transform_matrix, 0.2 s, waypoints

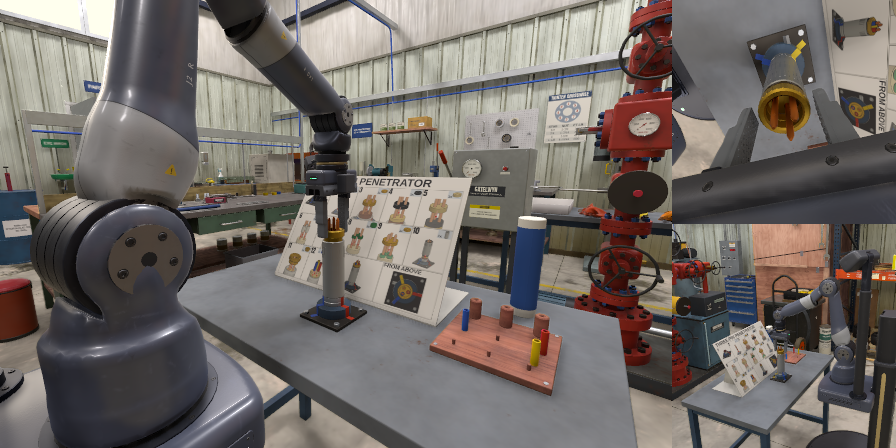R 449 39 193, 1 0 -100, 100 2 1, 56. Base. Camera -39 -364 319, 76 62 -18, 63 -78 -1
matrix: -0.019 1.000 0.009 0.449 1.000 0.019 -0.001 0.039 -0.001 0.008 -1.000 0.193; gripper: 0.056
base: 0.000 0.000 0.000

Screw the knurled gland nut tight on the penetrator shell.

matrix: -0.486 0.874 0.007 0.450 0.874 0.486 0.003 0.039 -0.001 0.008 -1.000 0.193
base: 0.000 0.000 -0.001
